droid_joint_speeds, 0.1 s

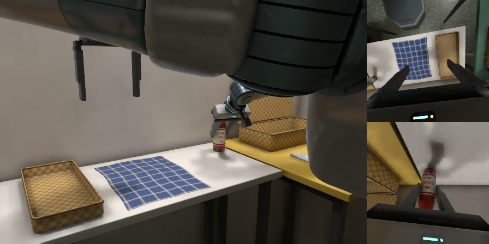R joints 82 38 -100 104 -145 77 -86, 755 -232 72, 67 -19 -72, 27 96 0, 49. L joints 105 43 -90 99 -78 98 -123, 608 243 273, 0 0 -100, 0 100 0, 128. Torso joints 676. Base. Camera -124 472 363, 83 -51 -21, -52 -85 0

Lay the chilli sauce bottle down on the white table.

[0.15, 0.03, 0.18, -0.04, 0.51, 0.07, -0.06, 0.70, 0.00, 0.01, 0.00, 0.01, 0.00, 0.00, 0.01, 0.00, 0.000, 0.000, 0.000, 0.00]
